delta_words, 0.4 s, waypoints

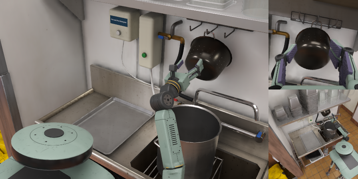R 239 518 1098, 55 -26 80, 79 -16 -59, 80. Camera 1035, 0 51 86, 100 0 0

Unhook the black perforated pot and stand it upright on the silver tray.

R right 18 up 10 away 11 tipaway 4 cw 1 tipright 1
